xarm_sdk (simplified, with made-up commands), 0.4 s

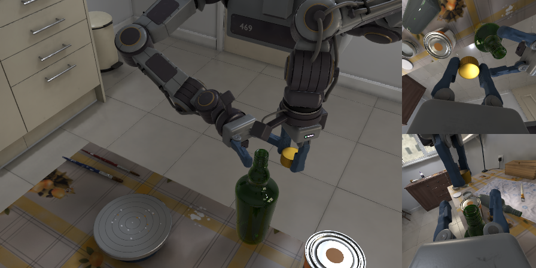R 394 116 275, 41 91 0, 91 -41 0, 72. L 412 174 308, 0 0 -100, -64 -76 0, 34. Base. Camera 931 306 793, -65 -40 -65, -53 85 -1
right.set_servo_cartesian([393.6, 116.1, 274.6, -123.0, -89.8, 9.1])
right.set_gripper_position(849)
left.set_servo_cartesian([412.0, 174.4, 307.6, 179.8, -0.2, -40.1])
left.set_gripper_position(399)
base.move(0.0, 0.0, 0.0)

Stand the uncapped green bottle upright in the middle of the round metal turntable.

right.set_servo_cartesian([396.4, 114.1, 239.7, -123.9, -89.8, 9.9])
left.set_servo_cartesian([412.1, 174.4, 307.6, 179.8, -0.2, -40.1])
left.set_gripper_position(1)
base.move(-0.1, 0.2, 0.0)
